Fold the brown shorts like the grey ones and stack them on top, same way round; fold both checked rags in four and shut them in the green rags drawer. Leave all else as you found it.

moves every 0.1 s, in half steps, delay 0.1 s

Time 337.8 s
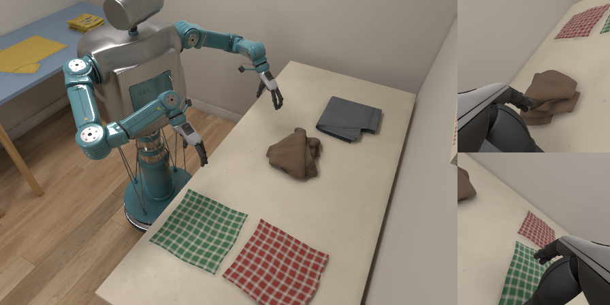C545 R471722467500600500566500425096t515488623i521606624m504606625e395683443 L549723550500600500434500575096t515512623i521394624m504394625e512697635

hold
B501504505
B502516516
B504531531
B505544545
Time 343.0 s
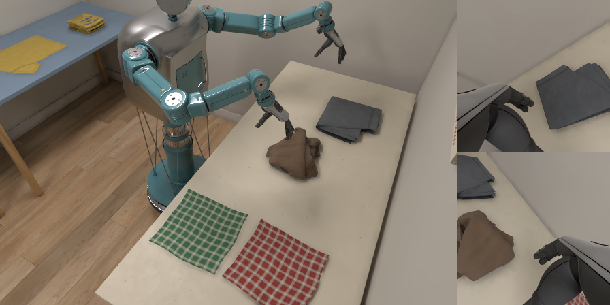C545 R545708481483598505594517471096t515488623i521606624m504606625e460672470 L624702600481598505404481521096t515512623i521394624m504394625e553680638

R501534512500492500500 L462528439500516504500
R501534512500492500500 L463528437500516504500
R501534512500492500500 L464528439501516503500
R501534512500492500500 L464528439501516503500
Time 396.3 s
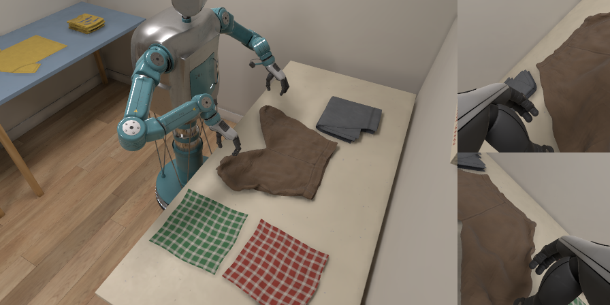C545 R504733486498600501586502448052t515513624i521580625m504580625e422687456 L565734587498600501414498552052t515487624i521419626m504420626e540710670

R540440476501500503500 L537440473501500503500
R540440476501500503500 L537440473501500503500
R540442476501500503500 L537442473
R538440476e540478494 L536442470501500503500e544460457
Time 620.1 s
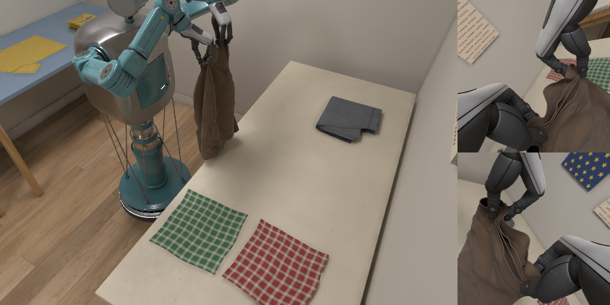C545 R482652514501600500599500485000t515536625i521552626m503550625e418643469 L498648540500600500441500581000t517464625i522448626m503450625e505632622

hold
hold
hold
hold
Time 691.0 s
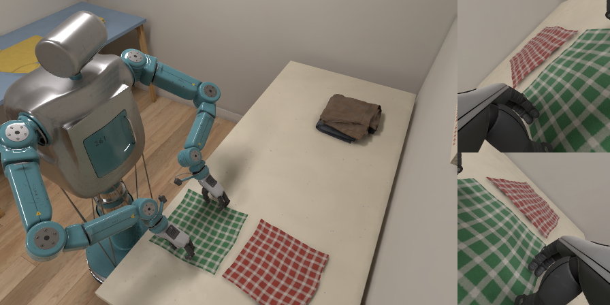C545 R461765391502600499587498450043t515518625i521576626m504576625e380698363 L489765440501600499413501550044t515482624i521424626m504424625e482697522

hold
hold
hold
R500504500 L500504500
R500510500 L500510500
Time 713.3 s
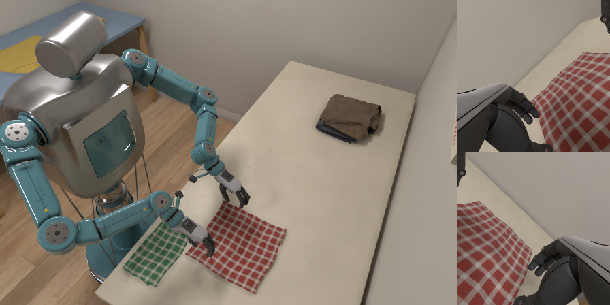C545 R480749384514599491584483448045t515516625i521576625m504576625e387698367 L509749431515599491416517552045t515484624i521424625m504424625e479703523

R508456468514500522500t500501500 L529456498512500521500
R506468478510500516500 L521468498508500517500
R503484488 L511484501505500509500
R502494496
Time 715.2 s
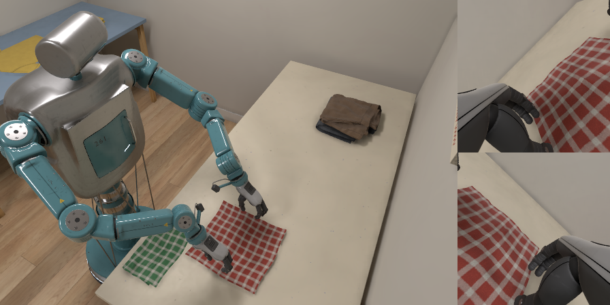C545 R493758376501600500585499447044t515517625i521576625m504576625e399696375 L523759424501600500415501553044t515483624i521424625m504424625e479698507

R505536498 L505536498
R500520500 L500518500
L500506500498500499500
hold
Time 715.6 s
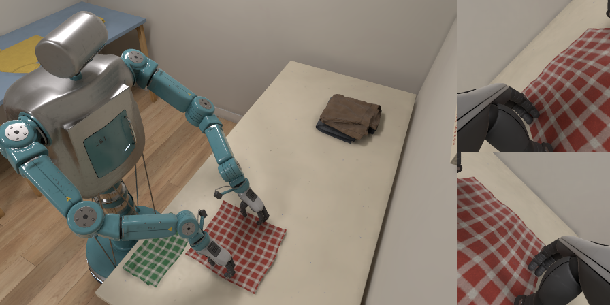C545 R494765375501600499585498447044t515517625i521576625m504576625e402699379 L524765423501600499415501553044t515483624i521424625m504424625e476701503

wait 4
L500498500
hold
hold
hold
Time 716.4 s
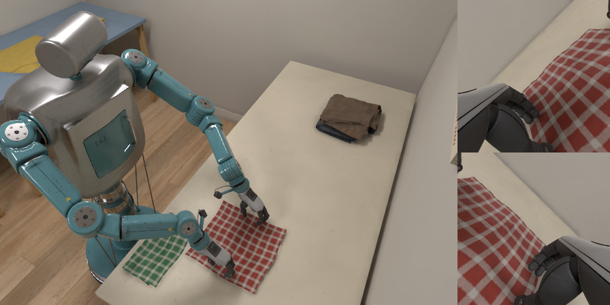C545 R494765375501600499585498447044t515517625i521576625m504576625e402699379 L524765423501600499415501553044t515483624i521424625m504424625e476701503

R501504498 L500504500
R501510498 L500510500
R500512500 L498512499
R500510500 L498512499
R500506500 L500508500
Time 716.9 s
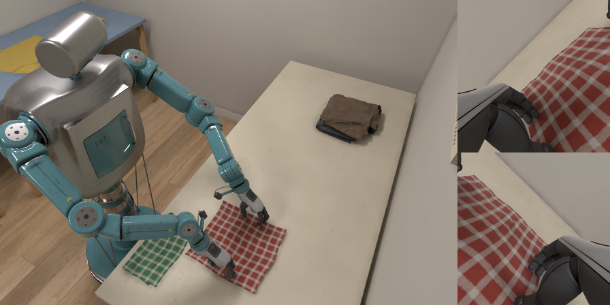C545 R494767375501600499585498447044t515517625i521576625m504576625e402700380 L524767423501600499415502553044t515483624i521424625m504424625e475702502

hold
hold
Rt500503500i500497500m500498500 Lt500498500i500502500m500503500
Rt500505500i500495500m500495500 Lt500495500i500505500m500505500
Rt500505500i500495500
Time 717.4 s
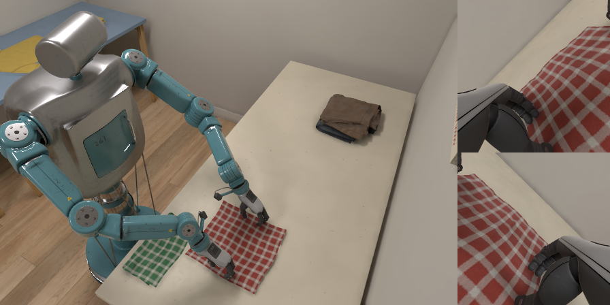C545 R494767375501600499585498447042t515518625i521575625m504575625e402700381 L524767423501600499415501553043t515483624i521425625m504425625e475702502

Rt500505500i500495500m500496500 Li500505500m500505500
Rt500505500i500495500m500496500 Lt500496500i500505500m500505500
Rt500505500i500495500m500496500 Lt500496500m500505500
Rt500505500i500495500m500496500 Lt500496500i500505500m500505500
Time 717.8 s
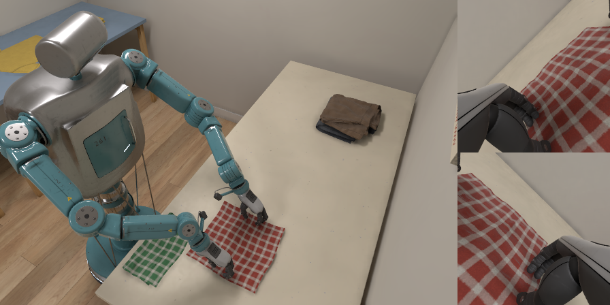C545 R494767375501600499585498447033t515522625i521569625m504571625e402700381 L524767423501600499415501553034t515479624i521431625m504430625e475702502

Rt500505500i500495500m500496500 Lt500495500i500505500m500505500
Rt500506500i500495500m500496500 Lt500495500i500505500m500505500
Rt500506500i500495500m500496501 Lt500495500i500505500m500505500
Rt500506500i500495500m500496501 Lt500495500i500505500m500505500
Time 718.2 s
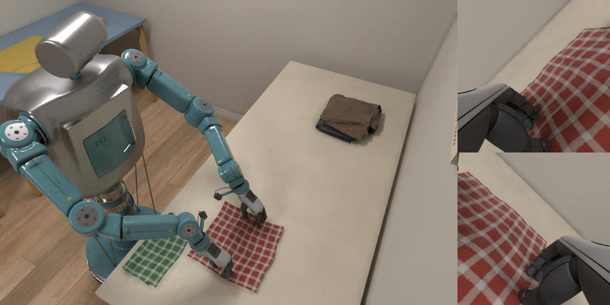C545 R494767375501600499585498447022t515527625i521563626m504566625e402700381 L524767423501600499415501553023t515475624i521437625m504436625e475702502

Rt500506500i500494500m500495500 Lt500495500i500505500m500505500
Rt500506500i500494500m500494500 Lt500495500i500505500m500505500
Rt500506500i500494500m500494500 Lt500494500i500506500m500505500
Rt500507500i500494500m500494500 Lt500494500i500506500m500505500
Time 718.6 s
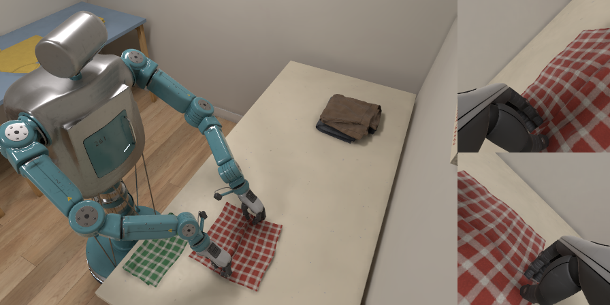C545 R494767375501600499585498447008t515534625i521556626m504559626e402700381 L524767423501600499415502553011t515469625i521443626m504443625e475702502

Rt500507499i500494499m500494499 Lt500494500i500506500m500505500
Rt500507499i500493498m500494499 Lt500494500i500506499m500505500
Rt500508499m500494499 Lt500493499i500507498m500506499
Rt500504499i500498499m500495500 Lt500496499i500505499m500504500
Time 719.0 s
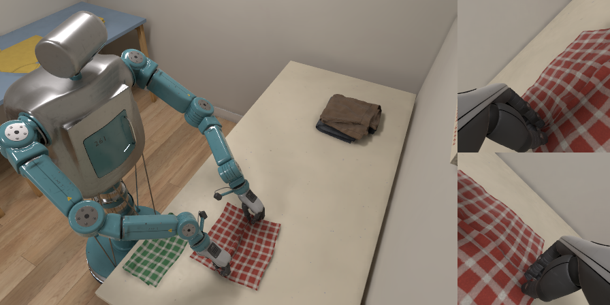C545 R494767375501600499585498447000t515537626i521552626m504552625e402700381 L524767423501600499415502553003t515466626i522448626m504448626e475702502

Rt501505499 Lt501484495i498511496m501505497
Rt502516494i498490496m501496498 Lt503473489i497518492m501508495
Rt503528489i498482493m501493496 Lt504464483i497523488m501511493
Rt505535483i497476489m501491494 Li497522489
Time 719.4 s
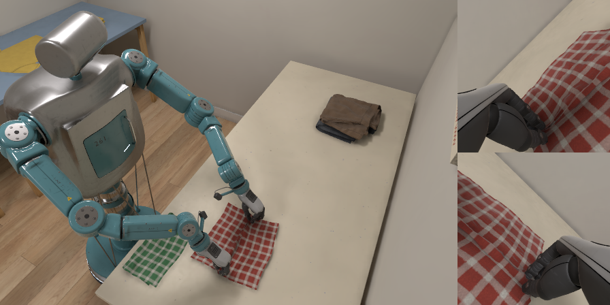C545 R494767375502600499585498447000t514539625i521552626m504549626e402700381 L524767423501600499415502553000t515465625i521450626m504451625e475702502

hold
Rt506536483m501491495 Lm503509495
Rm501493496
Rt506526486
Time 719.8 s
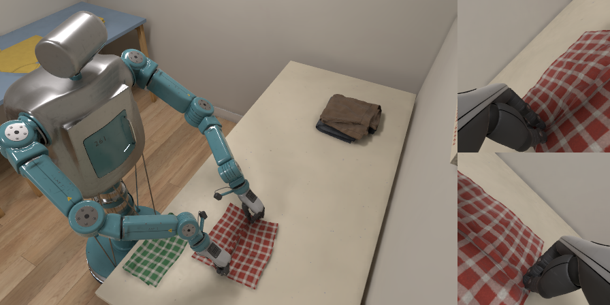C545 R494767375501600499585498447000t513547623i521547625m503547624e402700381 L524767423501600499415502553000t515464625i522450626m503452624e475702502

Rt506526487
hold
hold
R500492500t506526487i497481490e501490494
R500484500m503492496
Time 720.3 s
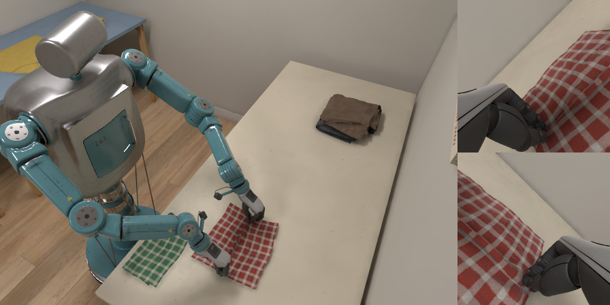C545 R494767375501600499585498447000t512549623i521547625m502548624e402699380 L525767423501600499415502553000t516464625i522450626m507451625e475702502

R501480498
R500482500
R502488501m499490495
hold
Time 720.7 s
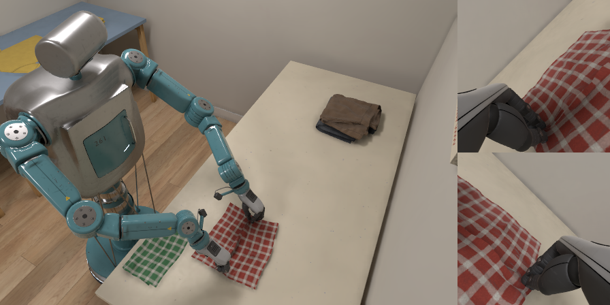C545 R494763375501600499585498447000t515548623i522547625m507548625e402697378 L525767423501600499415502553000t516464625i522450626m507451625e475701502

hold
R501500498t501495501i499503501m497502501
hold
Rt501495501
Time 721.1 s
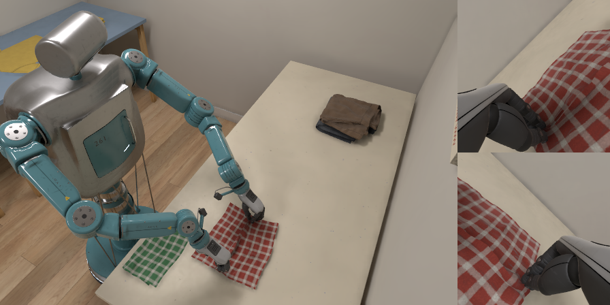C545 R494763375501600499585498447000t514547623i522549625m505549625e402697379 L525767423501600499415502553000t516464625i522450626m507451625e475701502

R500500500t502503499i499496498m500499499
Rt502504498m500499499
Rt501501499i500497499m499500500
Rt501497500i501500500m499502501
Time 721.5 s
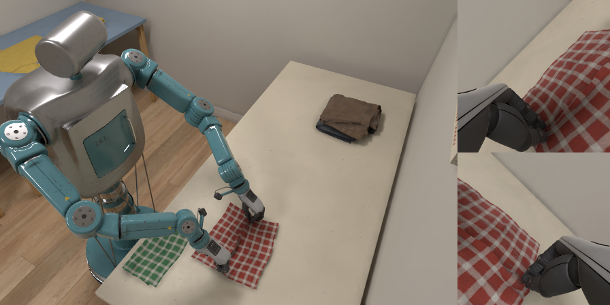C545 R494763375501600499585498447000t513548622i522550625m504549625e402697378 L525767423501600499415502553000t516464625i522450626m507451625e475701502

hold
Rt500497500i500501500m499502501
R502500501t500492501i501505501m499506501
R504500502t500480502i502516503m498517503
R505500503t500474501i502526502m499521501
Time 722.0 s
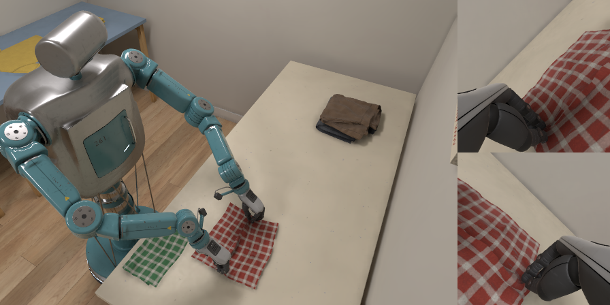C545 R494763375501600499585498447000t513546622i523551625m503551626e402697378 L525767423501600499415502553000t516464625i522450626m507451625e475701502

R505500504t500476501i500520501m500517500
R505500504t501485500i499516499m501514499
R506500505i498505498m502508499
R507500503t501498500
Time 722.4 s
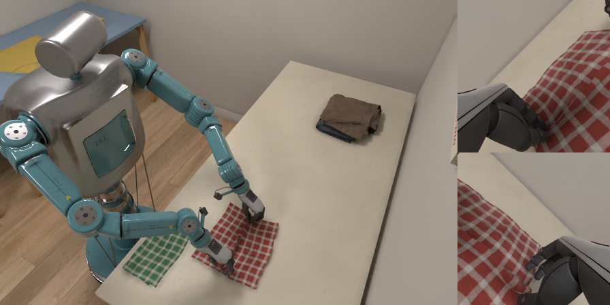C545 R495763376501600499585498447044t514517624i524577627m502575627e403697380 L525767423501600499415502553000t516464625i522450626m507451625e475701502

R505500503i498499499
R505500504
R506500505m500499500
R506498505t501501501
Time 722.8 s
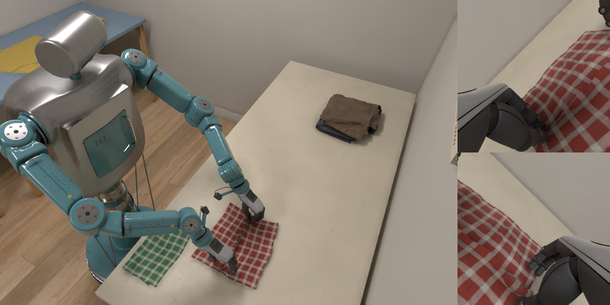C545 R496763377501600499585498447046t514516624i522577626m503577626e404697381 L525767423501600499415502553000t516464625i522450626m507451625e475701502

R506498505
R505500504m501500499
R505502504
R505500504
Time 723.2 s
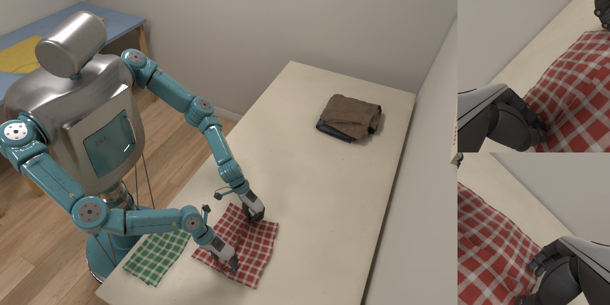C545 R497762378501600499585498447045t515517625i521577626m504576626e405697382 L525767423501600499415502553000t516464625i522450626m507451625e475701502

hold
R502500501
hold
hold
R502504501
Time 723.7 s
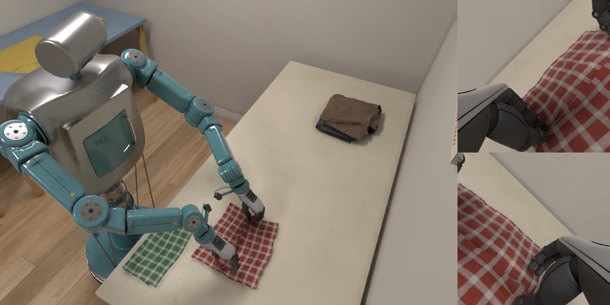C545 R498762379501600499585498447044t515517625i521577626m504577625e406697382 L525767423501600499415502553000t516464625i522450626m507451625e475701502

R503506499
R501510498
R500512500
R500514500
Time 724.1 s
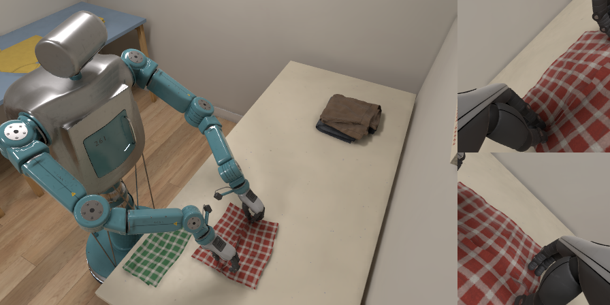C545 R498764379501600499585498447044t515517625i521577626m504577625e406697383 L525767423501600499415502553000t516464625i522450626m507451625e475701502

R500512500
R501512498
R500512500
R500512500
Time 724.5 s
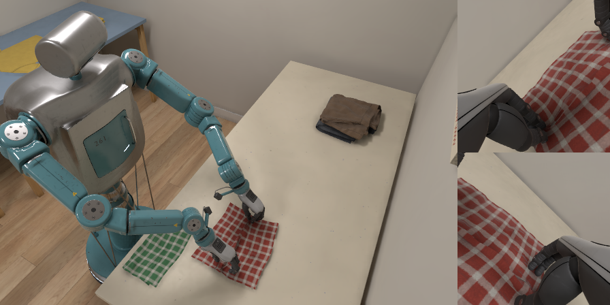C545 R498766379501600499585498447044t515517625i521577626m504577625e406698384 L525767423501600499415502553000t516464625i522450626m507451625e475701502

R502508501
hold
R500504500
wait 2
Rt501506500i500494500m500496501
hold
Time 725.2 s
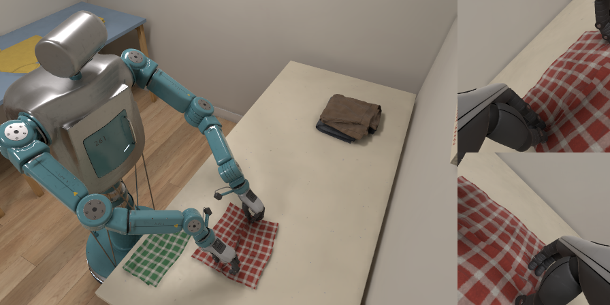C545 R498767379501600499585498447044t515517625i521577626m504577625e406699385 L525767423501600499415502553000t516464625i522450626m507451625e475701502

Ri500493499m500495500
R501504498t500505500i500493500m500494500
Rt500505500i500494500m500494500
Rt500505500i500495500m500495500
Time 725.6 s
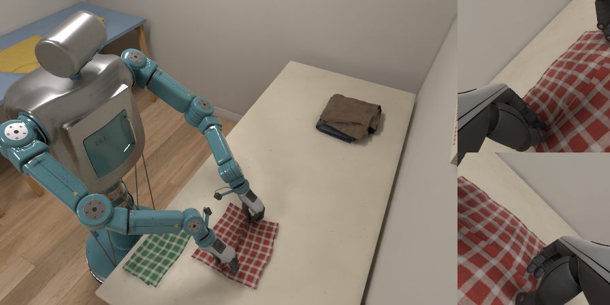C545 R498767379501600499585498447032t515522625i521568626m504570626e406699385 L524767423501600499415502553000t516464625i522450626m507451625e475701502

Rt500506500i500494500m500494500
Rt500507500i500494500m500494500
Rt500507500i500494500m500494500
Rt500507500i500494500m500494500
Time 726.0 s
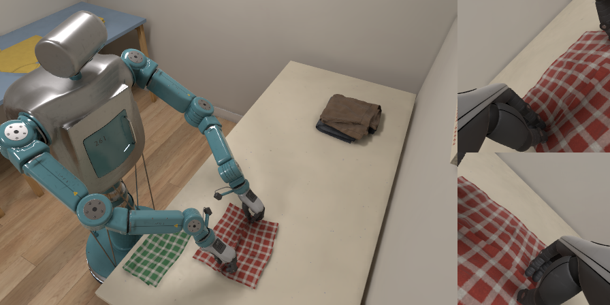C545 R498767379501600499585498447019t515528625i521561626m505563626e406699385 L524767423501600499415502553000t516464625i522450626m507451625e475701502

Rt500507499i500494499m500494499
Rt500507499i500494499m500494499
Rt500507500i500494500m500495500
Rt500505500m500496500
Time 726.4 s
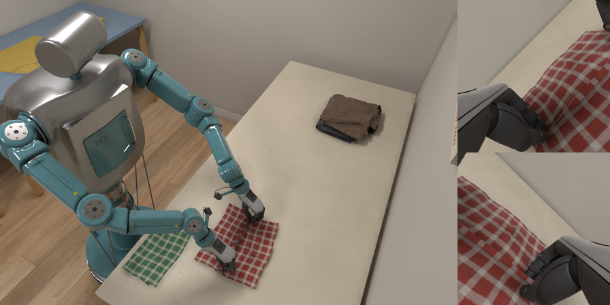C545 R498767379501600499585498447006t515534625i521554625m505557625e406699385 L525767423501600499415502553000t516464625i522450626m507451625e475701502

Rt500506499i500495499m500495500
Rt500509499i500494498m500494499
Rt500504499
Ri499498499m500494499
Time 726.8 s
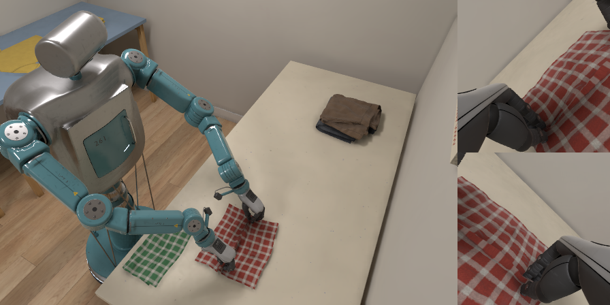C545 R498767379502600499585498447001t514536625i522551626m504553626e406699385 L524767423501600499415502553000t516464625i522450626m507451625e475701502

Rt502516494i498491496m500495497
Rt503528489i497484493m500492495
Rt505536483i497478489m501489493
Rm501489494
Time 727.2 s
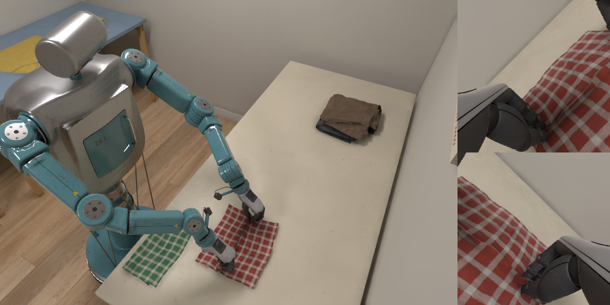C545 R498767379502600499585498447000t514539625i524549625m505551626e406699385 L524767423501600499415502553000t516464625i522450626m507451625e475701502

Ri495481491
Ri496480490
hold
Ri497479489
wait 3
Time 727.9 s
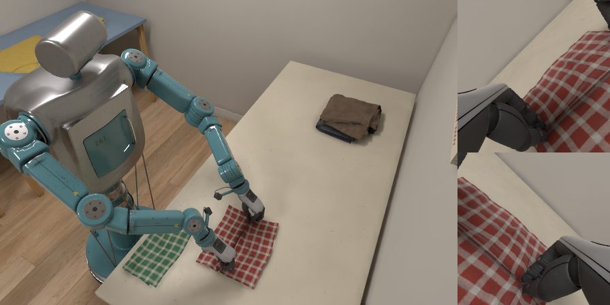C545 R498767379502600499585498447000t513539625i522549625m505551625e406699385 L524767423501600499415502553000t516464625i522450626m507451625e475701502

R499494497 L499498502
R499484497 L499486502
R500468500 L500472500
R501458503 L500460500
R500454504 L501454503
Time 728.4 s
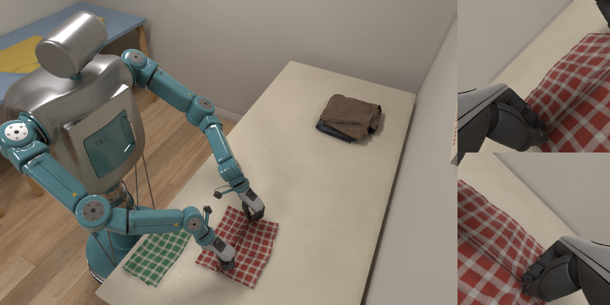C545 R498763379501600499585498447000t512539625i522549625m505551626e406697383 L524763423501600499415501553000t516464625i522450626m507451625e477700504

R499456506e498478479 L502454505
R500456509 L501456507501500498500e517480516
R500456509498500499500 L501456507499500497500e516480518
R501456512499500497500 L500458509e513482519
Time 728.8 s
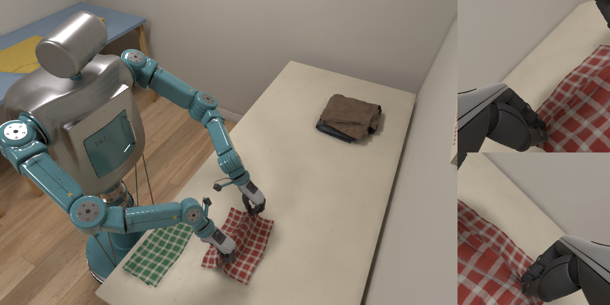C545 R498754380501600499585498447000t512539625i522549625m505551626e405693380 L524754424502600499415502553000t516464625i522450626m507451625e479697507

R499460511 L499460511
R500462513501500498500 L500462513498500499500
R501466518499500497500 L501466518499500497500
R501468522 L502468521
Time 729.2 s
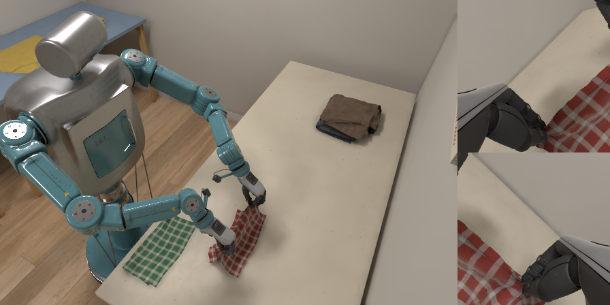C545 R498745383503600498585496447000t512539625i522549625m505551626e405690377 L524745426503600498415504553000t516464625i522450626m507451625e482694511

R500470524498500499500 L501470522498500499500
R501472527 L502474525498500499500
R500476529499500497500 L500476529499500497500
R501478531497500497500 L501478531499500497500
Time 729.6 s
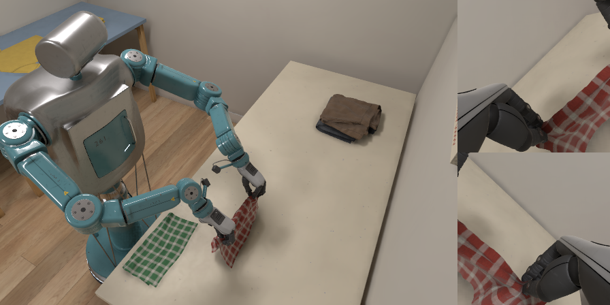C545 R498738389505600497585495447000t512539625i522549625m505551625e406688377 L525738432505600497415506553000t516464625i522450626m507451625e484692519

R500480533497500497500 L500480533497500497500
R501484536 L501484536497500497500
R500488538499500497500 L502488538499500497500
R500488542497500497500 L501490540499500497500
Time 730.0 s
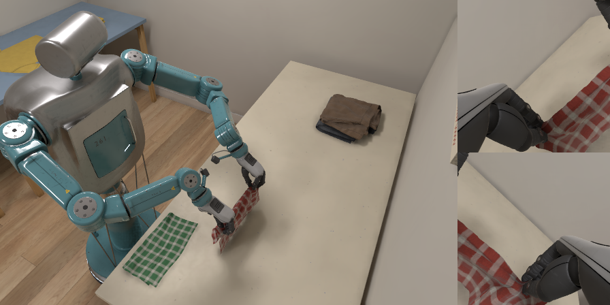C545 R498734396507600496584492447000t512539625i522549625m505551625e408688379 L525734439508600495416509553000t516464625i522450626m507451625e485691527

R500492542497500497500 L500490542497500497500
R500494544497500497500e513496515 L500492544e500490548
R501494547 L501494545499500497500
R501492545499500497500 L501494545499500497500
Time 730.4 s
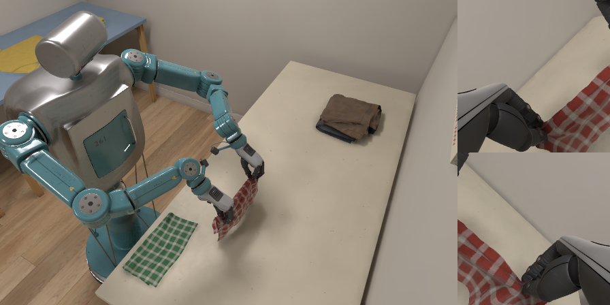C545 R498733404510599494584489447000t512539625i522549625m505551625e409688382 L525732447510599494416511553000t516464625i522450626m507451625e485691535

R501492547497500497500 L501494545497500497500
R500494544497500497500 L500492544
R501494545499500497500 L501492545499500497500
R501494545499500497500 L501494545499500497500
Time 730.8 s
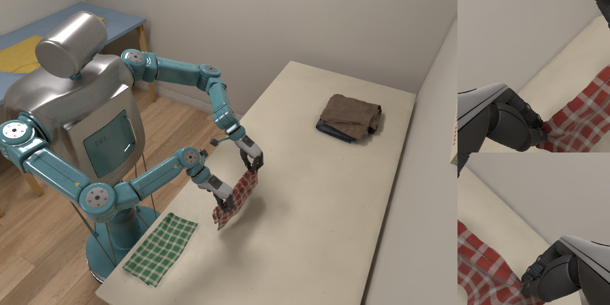C545 R499731413512599492584486447000t512539625i522549625m505551625e412688386 L525731456512599492416514552000t516464625i522450626m507451625e483689545

R500494544497500497500 L501494545497500497500
R498494537 L501494536
R499496526499500497500 L499496526
R500498513 L499498513
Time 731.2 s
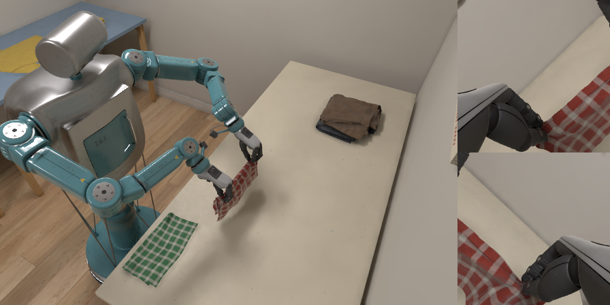C545 R499729423514599491584483448000t512539625i522549625m505551625e415689392 L525729466514599491416517552000t516464625i522450626m507451625e480687555

L501500503
hold
hold
hold
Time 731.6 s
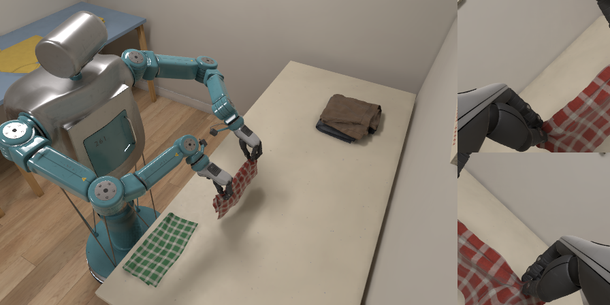C545 R499729424515598491583483448000t512539625i522549625m505551625e416689392 L525729467514599491416517552000t516464625i522450626m507451625e480687556

L500500500499500497500
hold
L499500502500500500500
hold
